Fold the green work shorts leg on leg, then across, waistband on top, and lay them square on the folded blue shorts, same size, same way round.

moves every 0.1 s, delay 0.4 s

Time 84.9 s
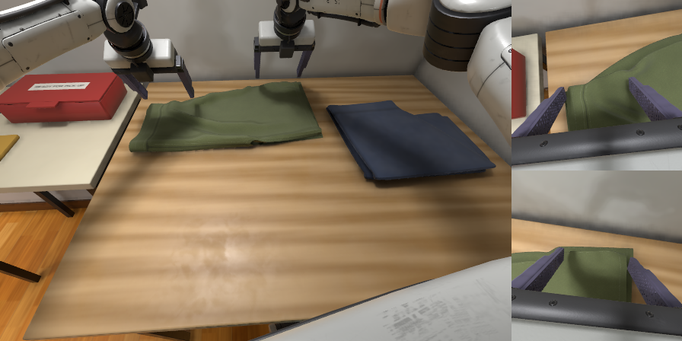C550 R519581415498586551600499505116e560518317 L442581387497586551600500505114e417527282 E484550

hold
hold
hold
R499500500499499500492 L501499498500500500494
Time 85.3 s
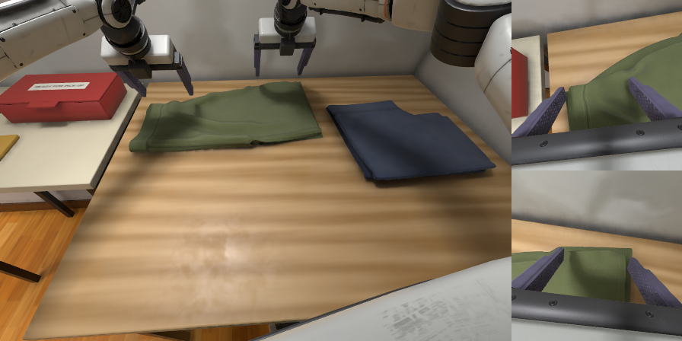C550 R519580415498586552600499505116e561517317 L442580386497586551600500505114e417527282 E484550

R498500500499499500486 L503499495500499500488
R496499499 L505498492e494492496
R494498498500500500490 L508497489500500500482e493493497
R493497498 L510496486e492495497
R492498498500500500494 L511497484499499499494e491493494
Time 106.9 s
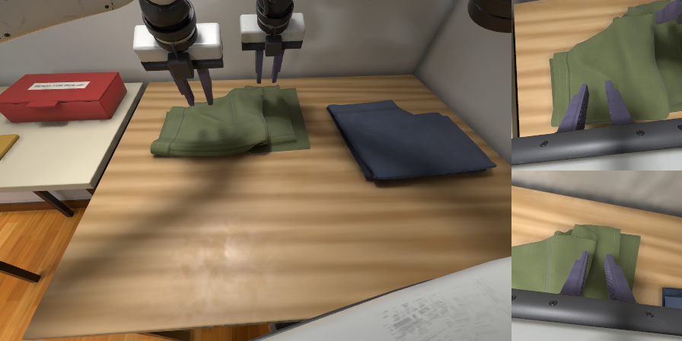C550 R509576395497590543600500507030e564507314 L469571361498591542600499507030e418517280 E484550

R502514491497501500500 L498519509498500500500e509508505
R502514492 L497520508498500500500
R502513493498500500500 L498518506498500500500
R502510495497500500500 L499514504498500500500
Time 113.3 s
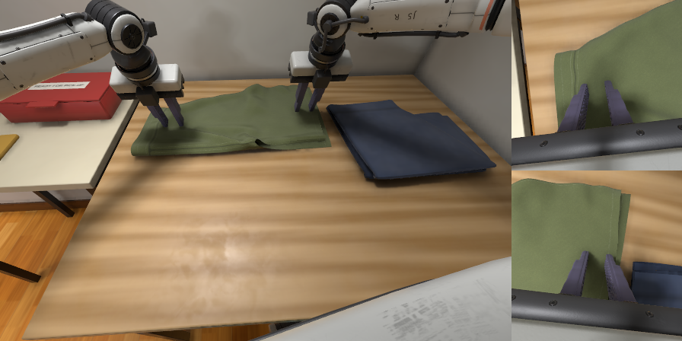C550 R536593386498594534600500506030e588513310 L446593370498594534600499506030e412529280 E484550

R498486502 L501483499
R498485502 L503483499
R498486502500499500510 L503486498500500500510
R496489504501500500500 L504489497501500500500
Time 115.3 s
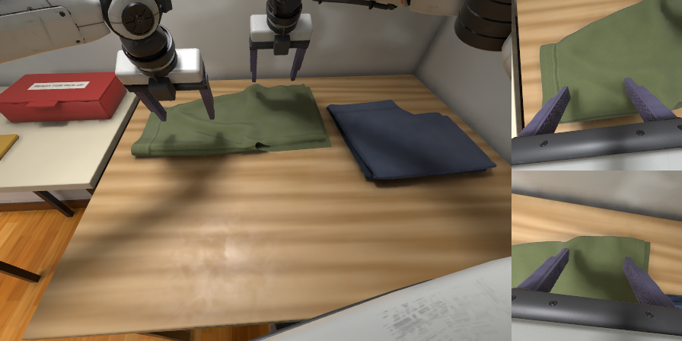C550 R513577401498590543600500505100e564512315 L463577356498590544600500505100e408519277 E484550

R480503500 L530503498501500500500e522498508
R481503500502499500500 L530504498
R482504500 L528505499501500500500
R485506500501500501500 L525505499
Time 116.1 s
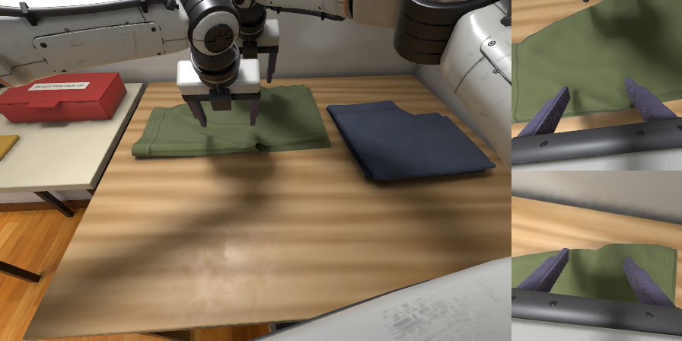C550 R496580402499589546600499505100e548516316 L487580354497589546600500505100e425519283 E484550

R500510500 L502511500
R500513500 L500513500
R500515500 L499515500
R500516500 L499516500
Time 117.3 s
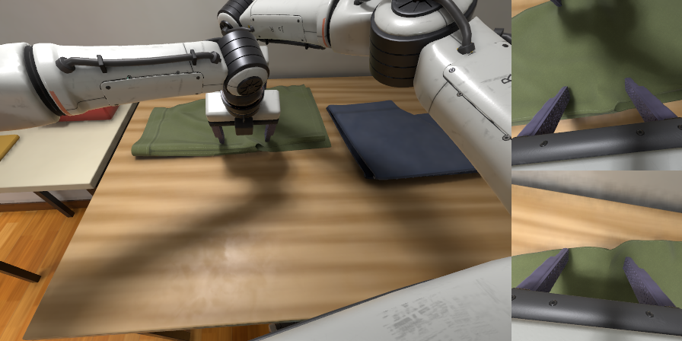C550 R492593402498588547600500505100e544523317 L494593354497588547600500505100e431525286 E484550

hold
hold
R500503500
R500503500499500500493 L500503500499500500494
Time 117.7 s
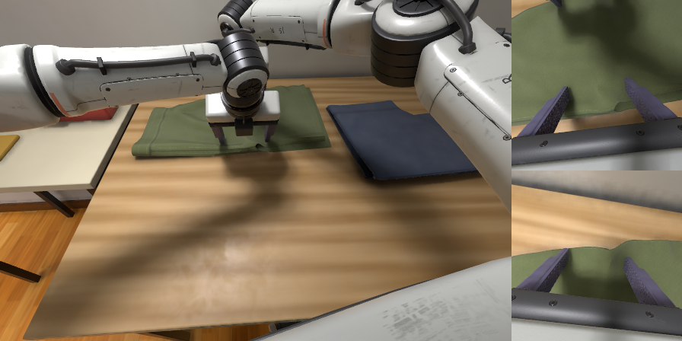C550 R492593402498588547600500505100e545523317 L494593354497588547600500505100e431525286 E484550

R502503500 L501503500
R503503500499500499494 L503503500499500500493
R504503500 L504503500
R504503500500500500494 L504503500500500500494
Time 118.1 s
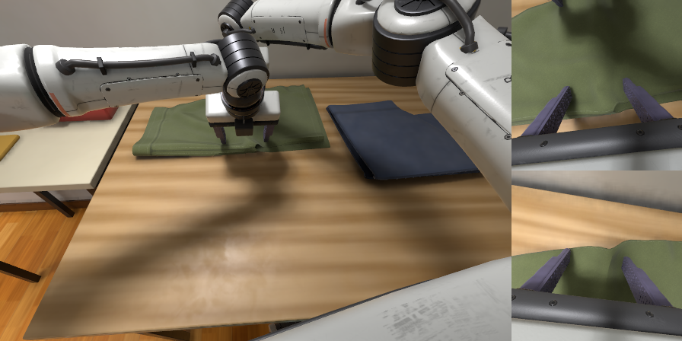C550 R492593402498588548600500505094e545522317 L494593354497588547600500505094e431525286 E484550

R505503501 L505503500
R505503501499500500494 L505503500499500500494
R505503500 L505503500
R505503500499500499494 L504503500500501500494
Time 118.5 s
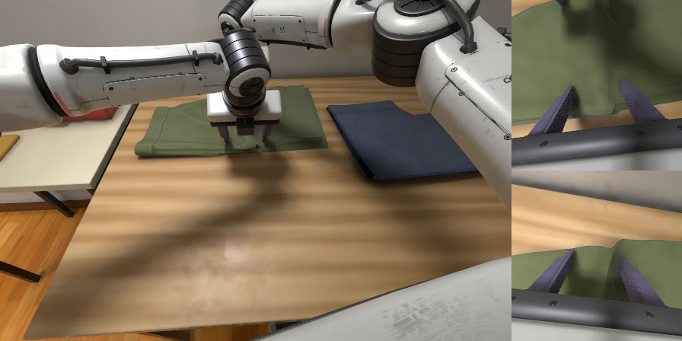C550 R492593402498588547600499505081e545522317 L495593354497588547600500505081e432525286 E484550

R506503501 L505503500
R505503501500501500494 L504503500499500500494
R505503501 L505503500
R505503500499500500494 L505503500499500500494
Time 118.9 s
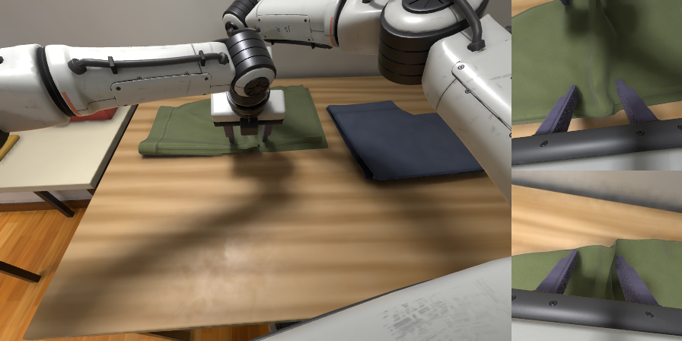C550 R494593402497588547600500505069e547522317 L496593354497588547600500506069e433525286 E484550

R505503500 L505503500
R505503500500500499494 L504503500500500500494
R505503501 L504503500
R505503501499500500493 L504503500500500499494
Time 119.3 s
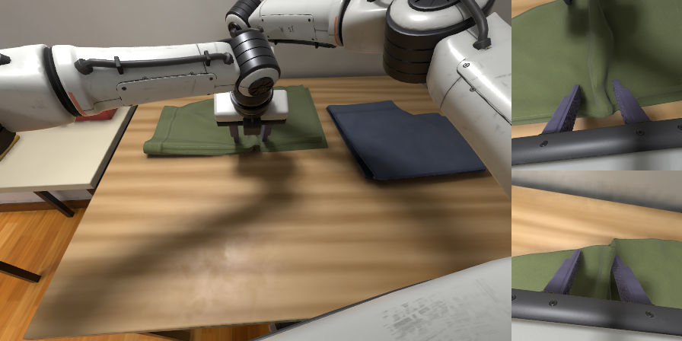C550 R495593402498588547600500505057e549522317 L498593354497588547600500505057e435526286 E484550

R505503501 L505503500
R505503500500500500495 L505503500499500500494
R505503500 L505503500
R505503500499500499493 L505503500499501500493
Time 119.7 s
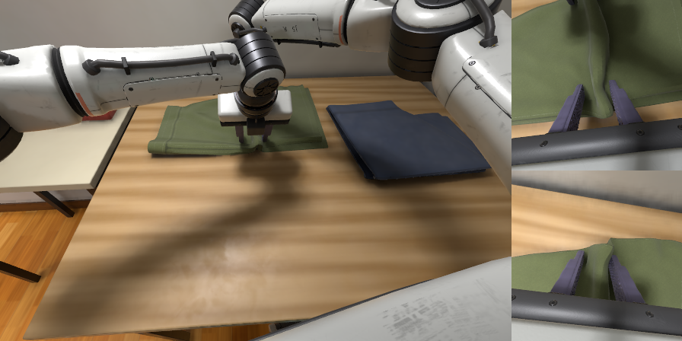C550 R497593402498588547600500505046e550521317 L499593354497588547600501505045e436526286 E484550

R505503501 L504503500
R504503501499500500494 L504503500500500500494
R505503500e502497500 L505503500
R505503500500501500494 L504504500499500500493
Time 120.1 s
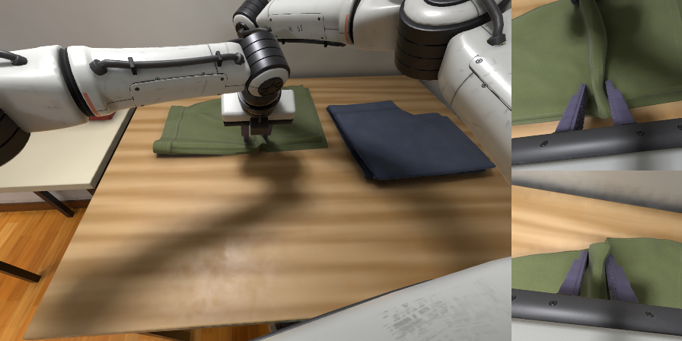C550 R498593402497588548600500505034e552521318 L501593355497588547600500506034e438526286 E484550

R505503501 L504504499
R505503501499500499492 L504504499499500500492
R505503501499500499492 L505504500499500499492
R505503500500500500494 L504505500499500500495
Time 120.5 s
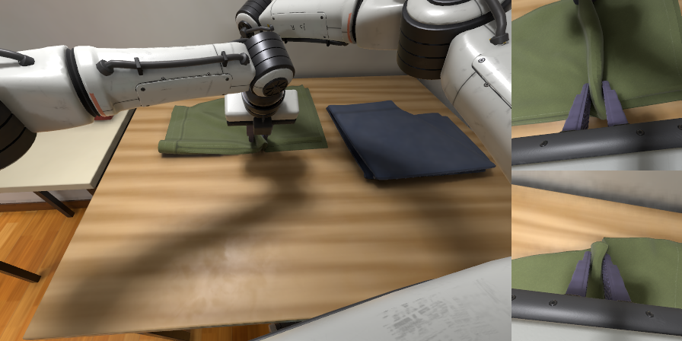C550 R500593403497588547600500505021e553520317 L502592355497588548600501505022e439526287 E484550

R506503500500500500494 L504504500499500500495
R506503501499500500494 L505504500
hold
hold
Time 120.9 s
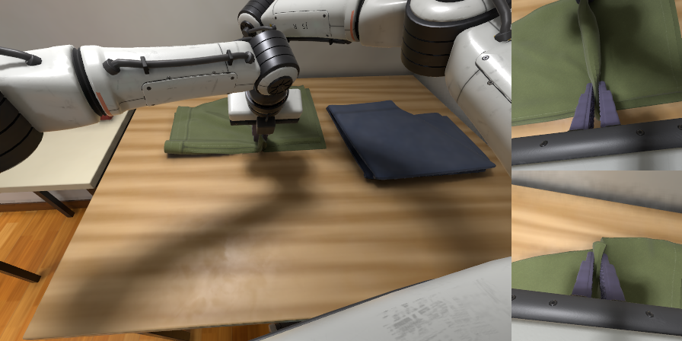C550 R501593403498588547600500505012e553520317 L504592355497588547600500505009e440526287 E484550

R502503500500501499495
R502503501500501499495
R502503501500500500495
hold
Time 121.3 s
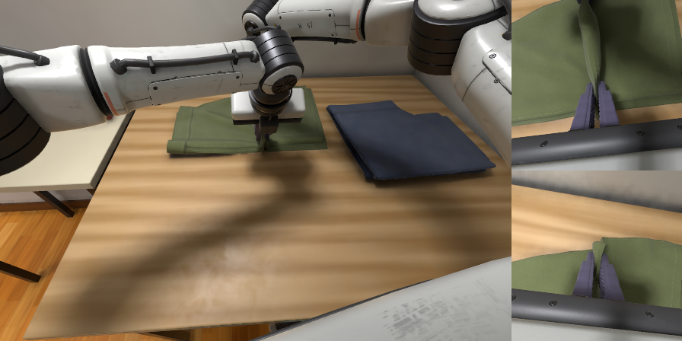C550 R503593403497588547600500505010e555519318 L505592355497588547600500506008e442526287 E484550

hold
R502503501499500499500
hold
hold
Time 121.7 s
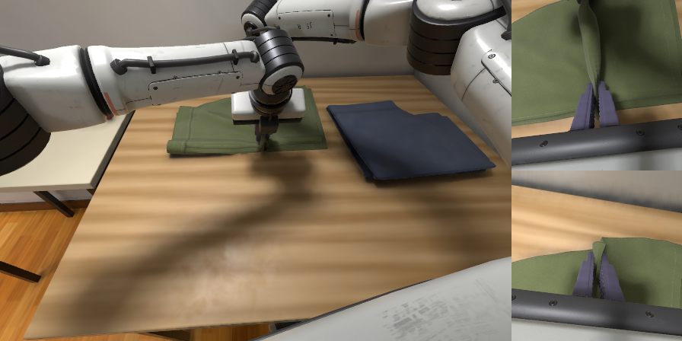C550 R503593403498588547600500505010e555519318 L505592355497588547600500506008e442526287 E484550

R502501500 L501503499
R502499500 L501500499
R502495501 L502496499
R501490501 L501492499
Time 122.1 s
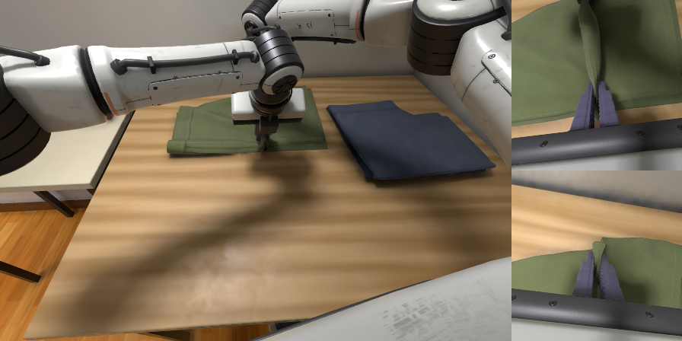C550 R503593403498588547600500505010e555520318 L505592355497588547600500506008e442526287 E484550

R500488501 L501489499
R499488500 L500487500
R499487500 L500487500e499491498
R500485500 L500486499e500489498
R500484500 L500484499
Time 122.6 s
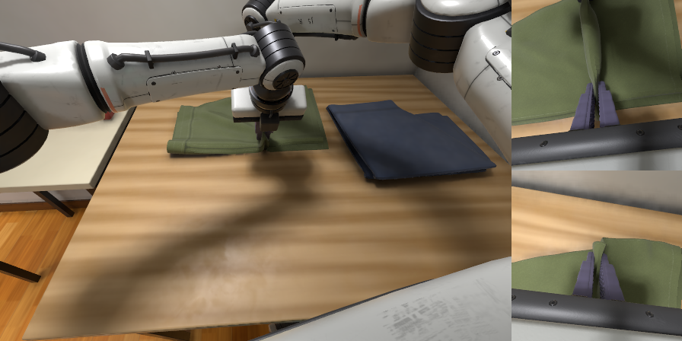C550 R503590403498588547600499505010e555518317 L505590354497588547600500505008e442525286 E484550

R500483500 L500482499
R500481499 L500481499
R500480499 L500481499
R500480499 L500480499
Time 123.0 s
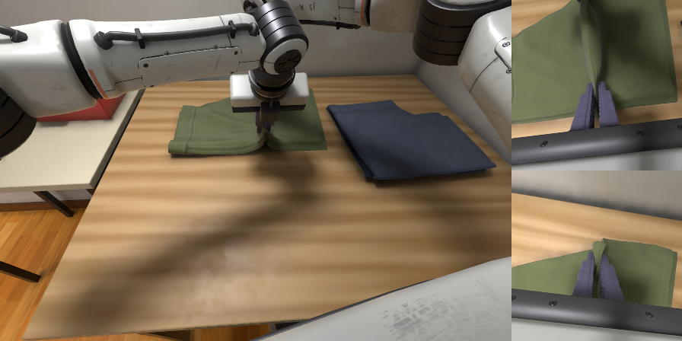C550 R503584403498588547600499505010e555516316 L505585354497588547600500505008e442522286 E484550

R500480499 L500480498
R500480499 L500480498
R500481499 L501481499
R500483499 L500483499
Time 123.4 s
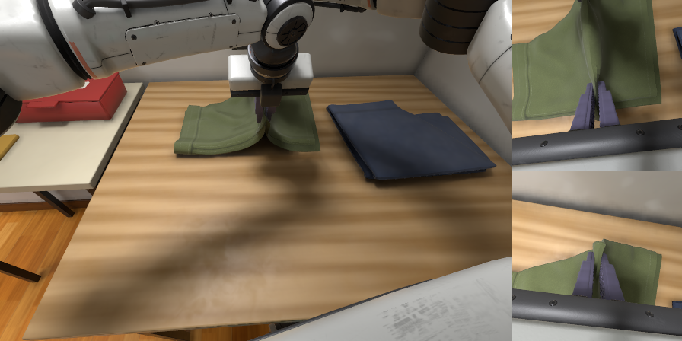C550 R503576402498588547600499505010e555512316 L505576354497588546600500505008e442518285 E484550

R500484499 L500484499
R500487499 L500486498
R500489500 L500489499e499491496
R500492500 L500492499
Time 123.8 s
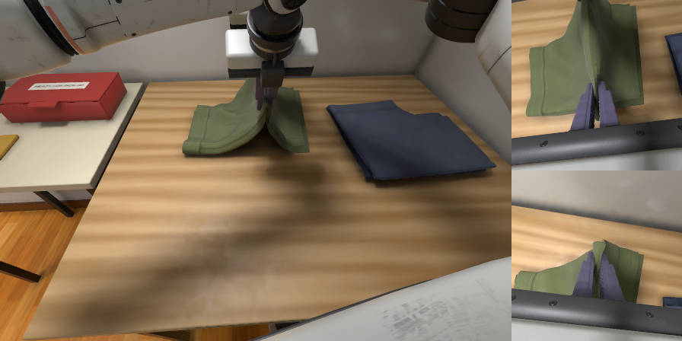C550 R503567402498589547600499505010e554509314 L505568353497589546600500505008e443514284 E484550

R500494500 L500494500
hold
hold
hold
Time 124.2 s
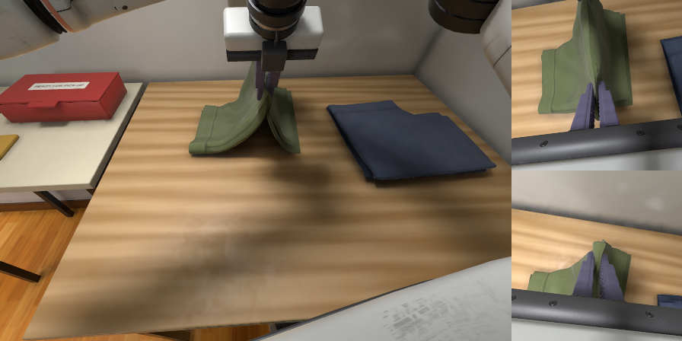C550 R503562401498589546600499505010e554507313 L506562353498588547600500505008e443511283 E484550

hold
hold
R500498499 L500498499
R501495498 L500495498500501500500
R501490497500501500500 L500490496
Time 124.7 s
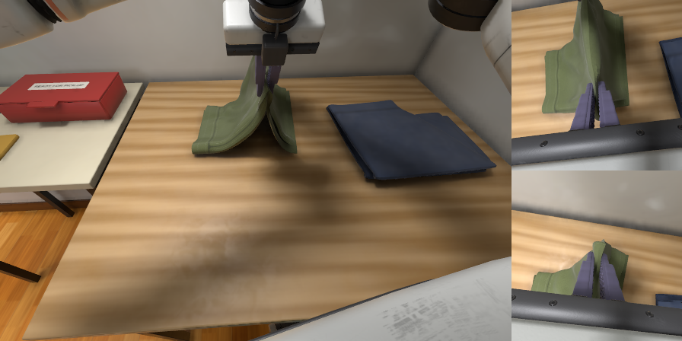C550 R503560401498588547600499505010e553507313 L506560353497588546600500505008e443510283 E484550

R501487496 L500487495
R501484495500501500500 L500484495500501500500
R502482494 L499482495
R502480494500502500500 L499480494500501500500
R502479493 L500479492500502500500
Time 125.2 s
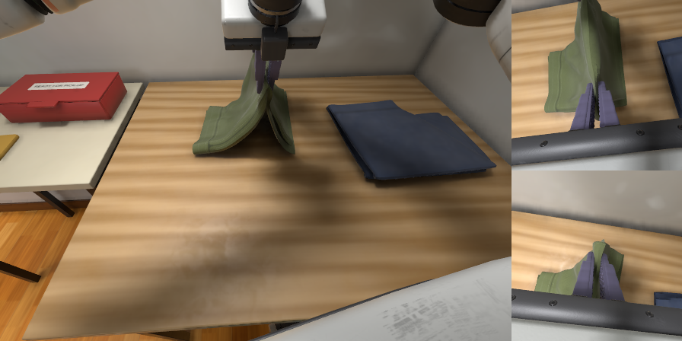C550 R503557400498589546600499504010e554505313 L506557352498588547600500504008e443509282 E484550

R502479493500501500500 L500479492
R502480493500502500500 L500479493500501500500
R502481493 L499481493500501500500
R502482494500501500500 L500482493500502500500
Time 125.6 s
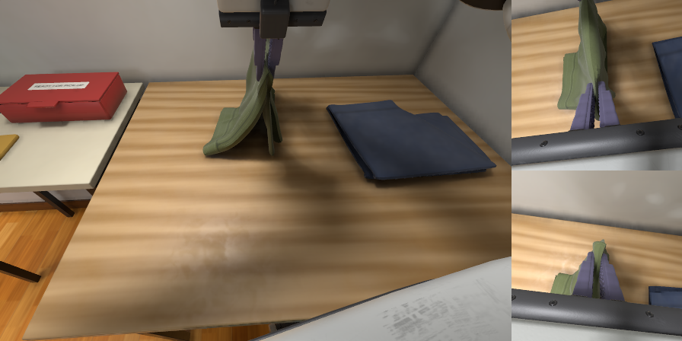C550 R504549398499588547600500502010e554502311 L505549349499589546600500503008e443505281 E484550

R503483493500502500500 L500484493500502500500
R503485493 L500484493500502500500
R504484492500502500500 L500484492500502500500e498489494
R505484491500502500500 L501484491500502500500
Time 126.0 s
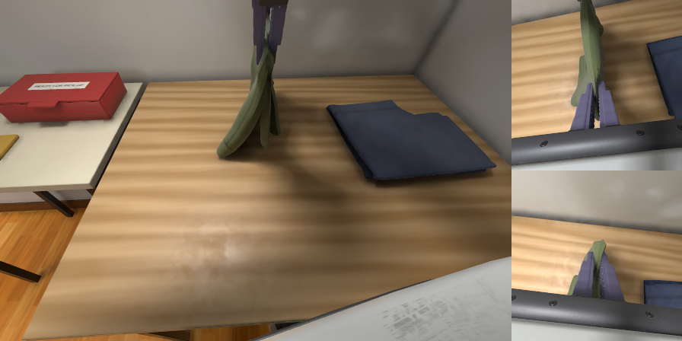C550 R505540395500588547600500500010e554498309 L505540346500588547600500501008e442501279 E484550

R505483491500503500500 L501483491500503500500
R505484491500503500500 L501483491500503500500
R505485491500502500500e501489493 L501484491500502500500
R505486492500502500500 L501486492500502500500
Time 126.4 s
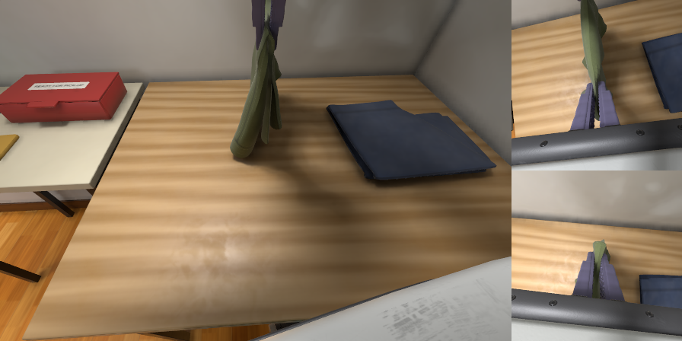C550 R507533391502588547600500497010e555494307 L505533343501588547600500497008e442498277 E484550

R504487493500502500500 L501488493500502500500
R504490494500502500500 L501490494500502500500
R503493496 L501493496
R502495498500501500500 L500495498
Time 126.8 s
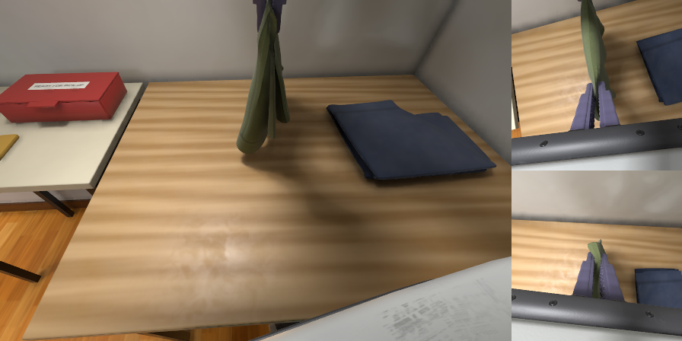C550 R509526388503588547600500494010e556490304 L506526339503589546600500494008e441494275 E484550

R501498499 L500497499
hold
L500500499501501500500
L500500500
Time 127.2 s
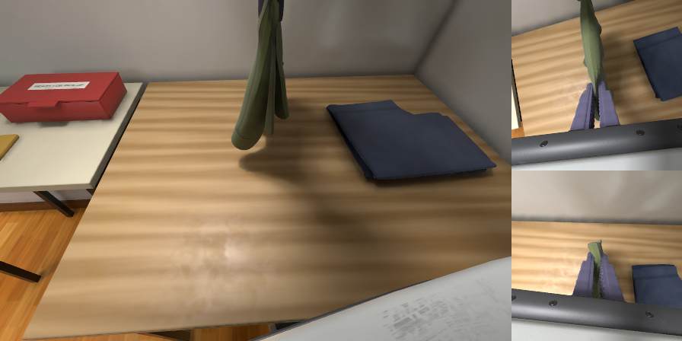C550 R510522385504588547600500491010e556488303 L506522337504589546600500492008e441492274 E484550

L500499500500500500500
hold
hold
hold
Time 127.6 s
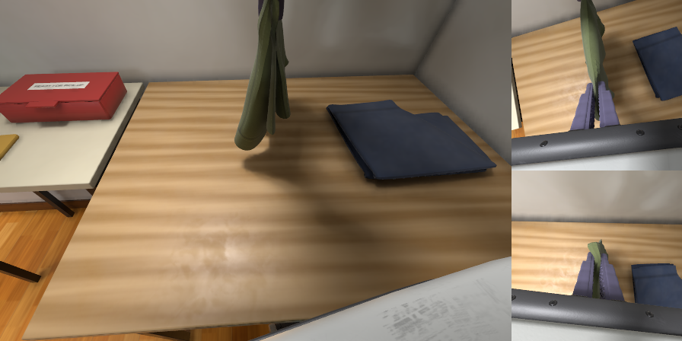C550 R510522385504588546600500491010e556487302 L506522336504588547600500491008e441492274 E484550

B500500497
L500500500 B500500487
B500500472
R502499500 B500500457
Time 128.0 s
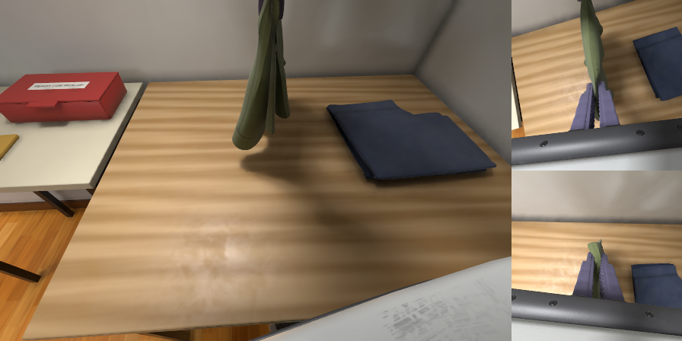C550 R510522385504588546600500491010e556487303 L506522336504588547600500491008e441492274 E484550

L502499500 B500500446
R502499500 B500500437
L501499499500501500500 B500500432
L501500499 B500500432
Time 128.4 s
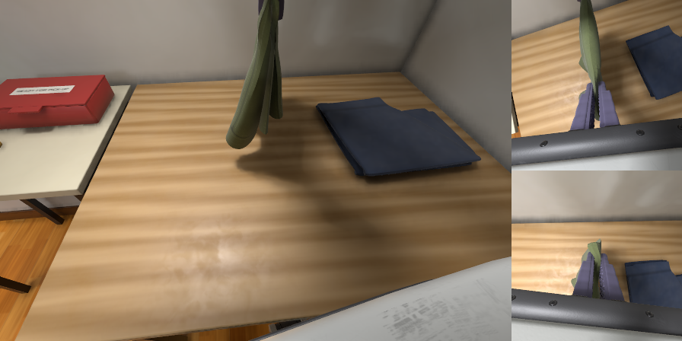C550 R510522385505588547600500491010e555487303 L506522336504588547600500491008e440492273 E484550

B500500435
B500500441
B500500451
L499499500 B500500463
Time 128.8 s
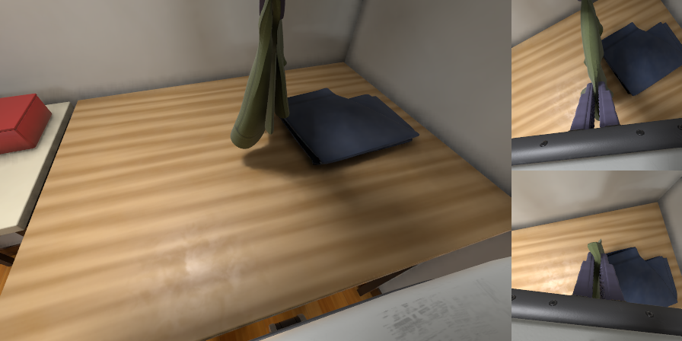C550 R511522385504588547600500491010e554487304 L506522336504588546600500491008e440492272 E484550

R498500499 B500500478
hold
R498500500 L498499500
hold
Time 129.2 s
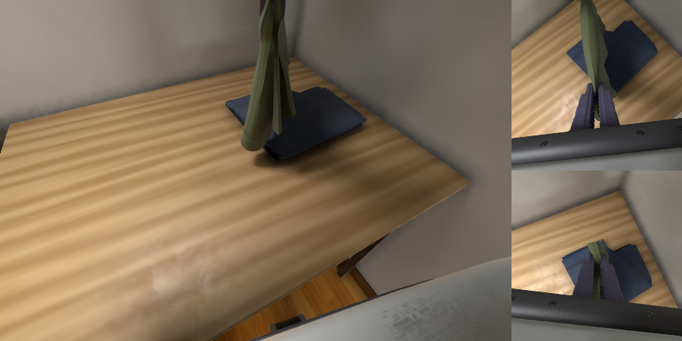C550 R511522385504588547600500491010e556487303 L506522336504588546600500491008e441492273 E484550

L500500499
hold
hold
hold
